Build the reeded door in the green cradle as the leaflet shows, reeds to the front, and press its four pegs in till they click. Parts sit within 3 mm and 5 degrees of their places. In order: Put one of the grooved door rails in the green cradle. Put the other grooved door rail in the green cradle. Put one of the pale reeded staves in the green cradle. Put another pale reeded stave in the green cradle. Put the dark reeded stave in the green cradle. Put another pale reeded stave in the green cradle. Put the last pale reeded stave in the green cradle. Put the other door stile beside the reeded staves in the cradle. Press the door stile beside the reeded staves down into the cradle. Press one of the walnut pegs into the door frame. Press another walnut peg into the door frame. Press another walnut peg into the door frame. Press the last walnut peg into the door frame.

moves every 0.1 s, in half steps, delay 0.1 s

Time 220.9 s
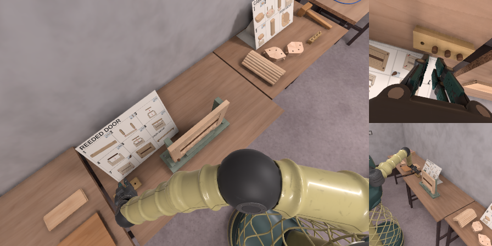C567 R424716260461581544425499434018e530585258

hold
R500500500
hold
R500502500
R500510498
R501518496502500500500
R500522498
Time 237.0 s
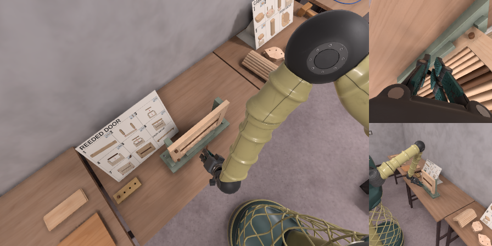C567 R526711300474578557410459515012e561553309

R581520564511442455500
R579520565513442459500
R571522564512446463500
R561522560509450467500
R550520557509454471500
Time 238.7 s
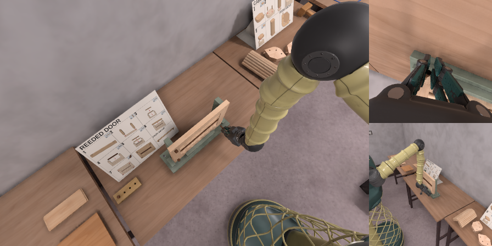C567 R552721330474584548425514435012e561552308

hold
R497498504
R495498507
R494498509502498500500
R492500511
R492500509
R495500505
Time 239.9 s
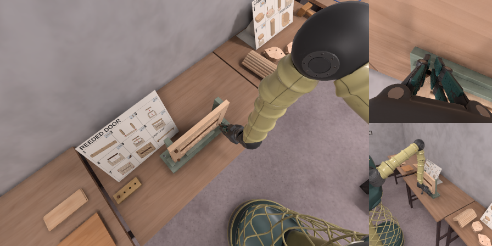C567 R550721333474584548426514435012e561552308

R487500516
R485500520
R487500516
R488500514
R492500509
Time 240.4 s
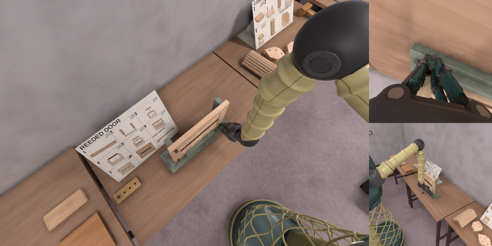C567 R548721336474584548426514434012e561552308

R500500502502500502512
hold
hold
R500500498
hold
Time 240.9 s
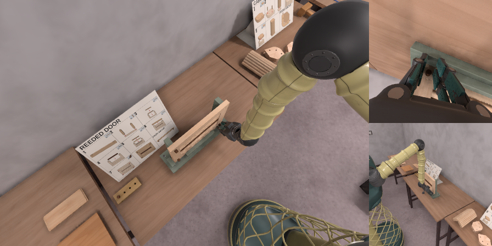C567 R547721337473583548426514435024e561552309

hold
hold
R507498493
R513494482
R520488465500502500500
R518482448499504504500
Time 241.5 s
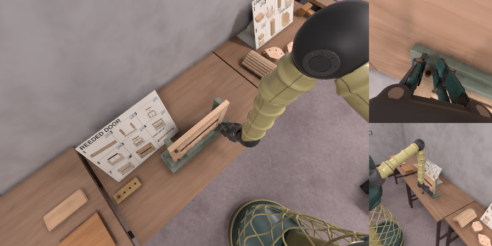C567 R549720334473583549425514435024e561551308

R499476433496508514500
R473470427490516525500
R449470427484526536500
R430472428481532546500
R422474429476534549500
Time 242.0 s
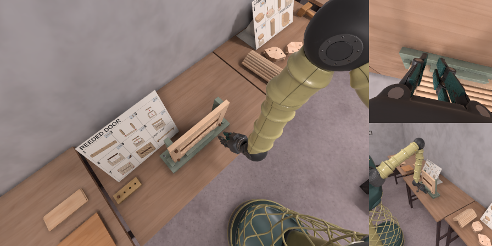C567 R543713315463580547415492447024e567549314

R418476432474534549500
R415476434472536546500
R415480436471534544500
R413482436467534543500
R415482436465534541500
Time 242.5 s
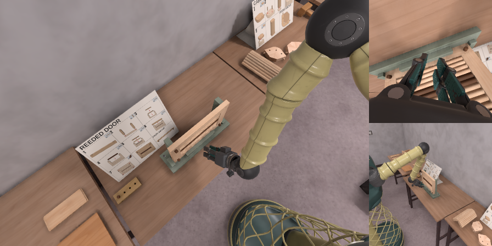C567 R523707299447573544415451480024e573557324

R414484440466534537500
R410486439464534537500
R408488441462536534500
R410488443462536532500
R408490445461536530500
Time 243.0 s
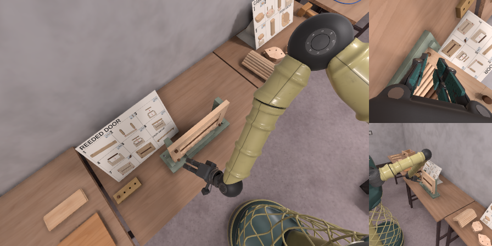C567 R497703280438567540441426532024e572576329

R406494444461536528500
R405496446461538526500
R405498446459540526500
R405500450460540524500
R404504452462540522500
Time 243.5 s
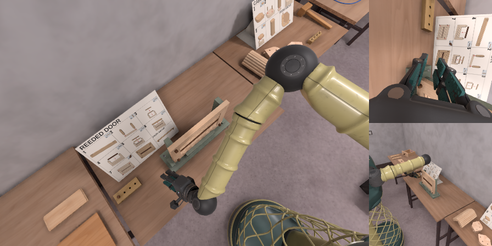C567 R475701267436566539474434570024e565590325

R402506454462542520500e462574458
R401510458461544518500
R401516462463546516500
R400520466465548517500
R400524470465548515500
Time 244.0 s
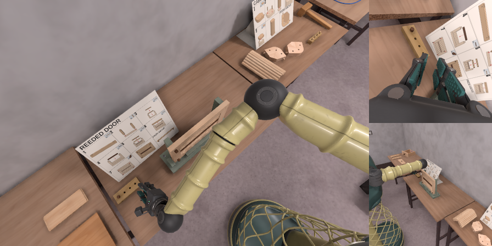C567 R448703255442570541518462591024e555608312

R405528475468548513500
R412530482472546512500
R421530487476544510500
R436528494480536509500
R450526496485528508500
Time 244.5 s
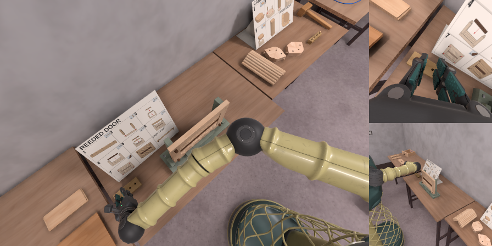C567 R422711249455578544563493577024e542627286

R461524502489522504500
R469520503493516503500
R477516502495510503500
R486510500498506502500
hold
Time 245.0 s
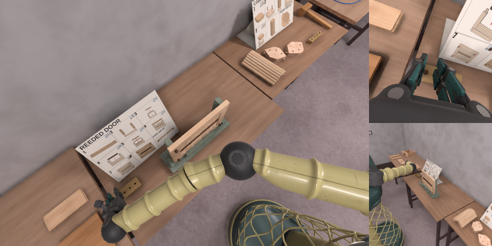C567 R413716250460580544575500566024e539631275

hold
R500500500500500502500
hold
hold
hold
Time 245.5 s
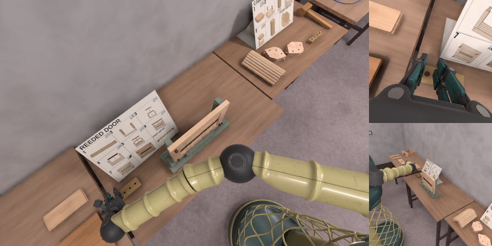C567 R413717250460580545576501565024e539632274

hold
R500510500
R500520500
R500522500
R500518500
R500510500
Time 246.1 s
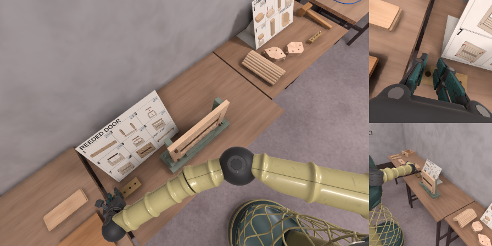C567 R412721250460580545576501565024e539634272

hold
hold
R500500498500500500476
hold
hold
hold
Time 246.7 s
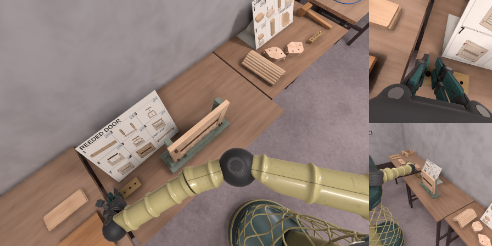C567 R412721250460580545576501565012e539634271

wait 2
R500492500
R502484500
R504472501
R510464502
R524460504
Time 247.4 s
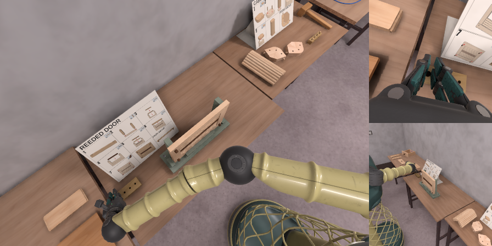C567 R413718250460580545576501565012e539632273

R542462505502498500500
R565464508508494501500e530478580
R585466514514488500500
R594466519526480500500
R596468521534474501500
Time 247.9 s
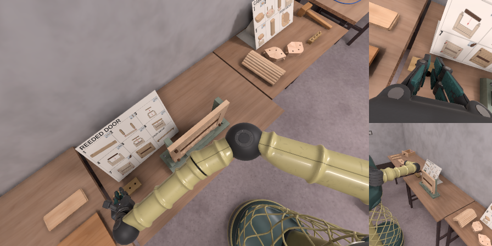C567 R427708251456577547572499569012e545625292

R597470524538472502500
R599470528540472500500
R598472532543472499500
R596472534543474499500
R596474536541474498500
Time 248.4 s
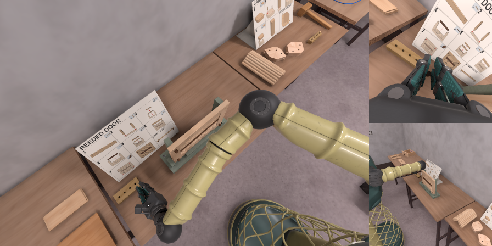C567 R453699258440557557551473581012e554611311

R595474537541476496500
R595476541541476496500
R594478543539476496500
R592478545539478496500
R592478547539480496500
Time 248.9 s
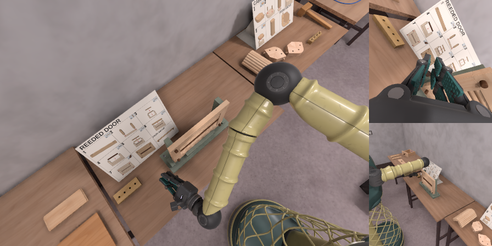C567 R482692270425535557529440574012e565594324

R591480549539480496500
R591480551537480496500
R591480553537480496500
R589482555537480496500
R588484557537480496500
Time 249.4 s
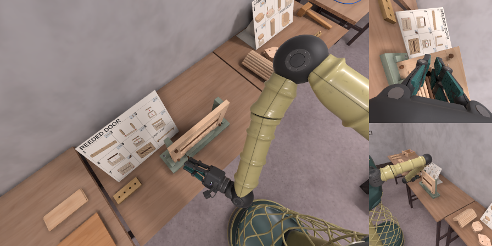C567 R507686284415519550513416553012e574581331

R586484558537480496500
R586482560535480497500
R583482562535480497500e521456505
R581484564535480497500e518458503
R578484567533480499500e525466508
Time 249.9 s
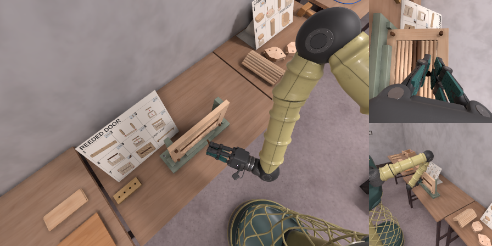C567 R528682299408508537503404528012e580571334

R574484569530482501500e565476539
R568484570528484500500e604484561
R558488568520488499500e590480547
R547488562512492500500
R526488551506496499500
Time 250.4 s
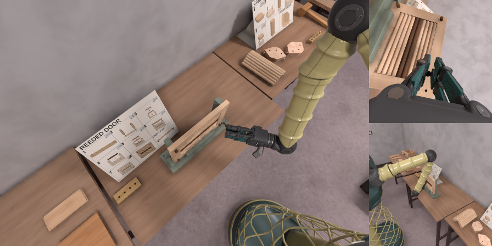C567 R547678317403501523500400503012e598563344

R513490543
R505490535
R500494526
R496498515
R495498505
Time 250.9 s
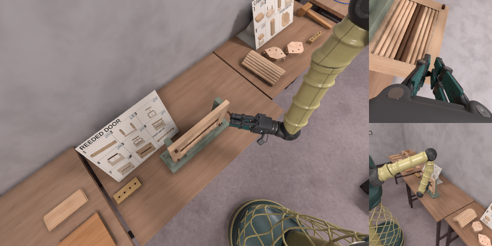C567 R551675329402501521499400500012e604558345

R496498499
hold
hold
hold
hold
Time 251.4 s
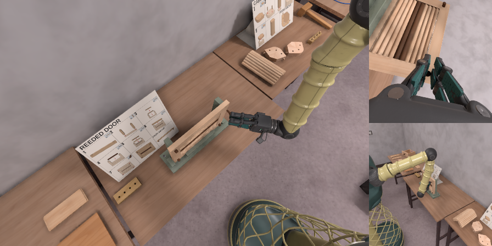C567 R550675330402501521499400500012e604557345

hold
hold
R498500502
R495500507498502500500
R494498509
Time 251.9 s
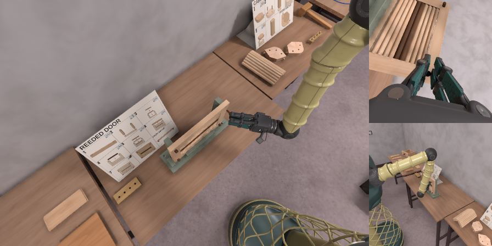C567 R550675330402501521499400500012e604557345

R492498509500502498500
R493500507
R495500505
hold
hold
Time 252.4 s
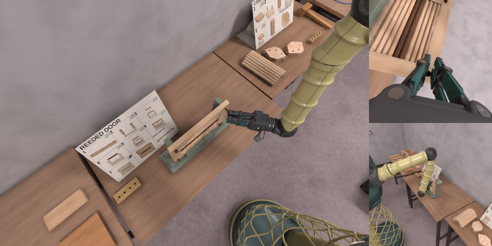C567 R548675332403502523498400501012e604556345

hold
R493498503
R488498510
R488500514
R485500518
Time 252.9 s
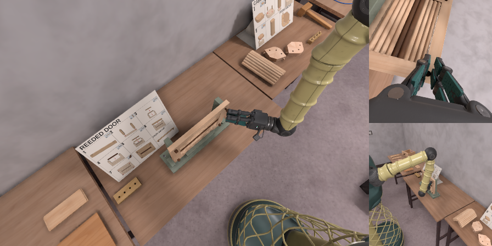C567 R547675334403502523499400501012e604556344

R486500514
R488500512
R493500507
R498500500500500500512
hold
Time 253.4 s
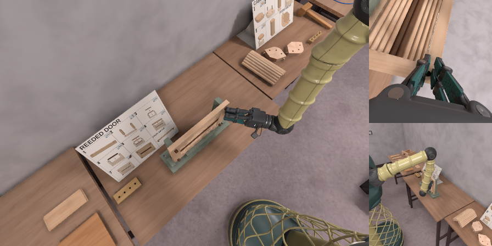C567 R546675335403502523499400501012e604556344

hold
hold
hold
hold
R508498491
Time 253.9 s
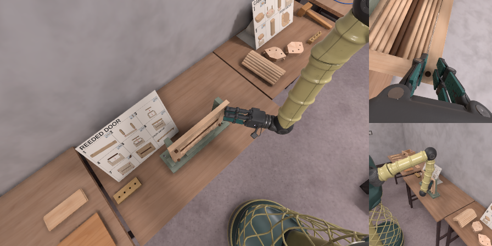C567 R545675335403502523499400501024e604556344

R515496482e494498497
R528490466
R540488450500500500540
R548488441500500500540
R550492443500500500540e531518519
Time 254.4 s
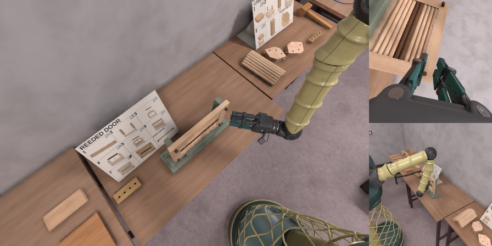C567 R553673327403502523498400501030e605555344

R538496455500500502540e552522531
R525498470500500502540e537520522
R512500486500498500533e513512506
hold
R498500498
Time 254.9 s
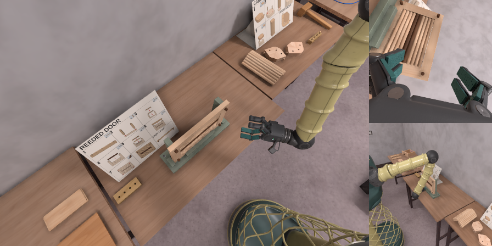C567 R560673318403502523498400501112e612559349

hold
hold
hold
hold
hold
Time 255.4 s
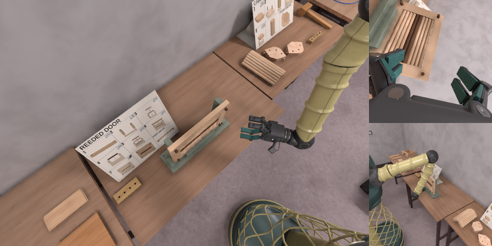C567 R560673318403502522498400501112e612559349

hold
hold
hold
hold
hold
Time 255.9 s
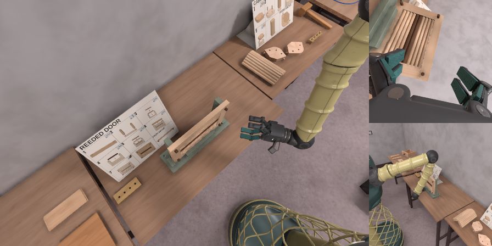C567 R560673318403502522498400501112e612559349

hold
hold
hold
hold
hold
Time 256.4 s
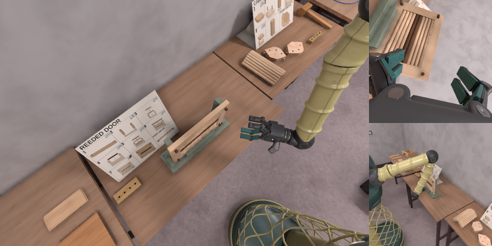C567 R560673318403502522498400501112e612559349

done
